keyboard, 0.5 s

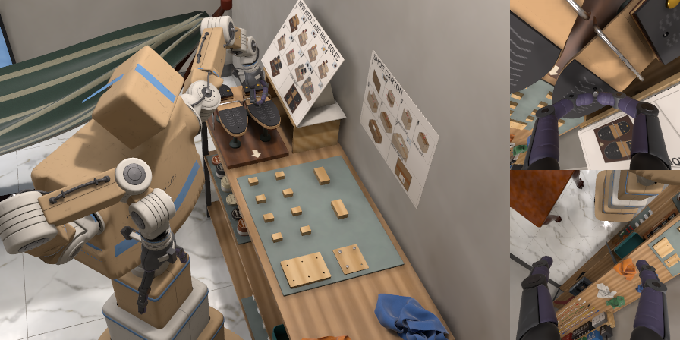R -182 1119 753, 0 100 0, 51 0 86, 126, tips 0 -74 146, 0 74 147. L 47 1457 1772, 28 95 -14, 45 0 89, 4, tips 0 11 131, 0 -9 131. Base. Camera 1619, 1 72 70, 100 -1 0

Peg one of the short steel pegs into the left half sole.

L> f2 x4
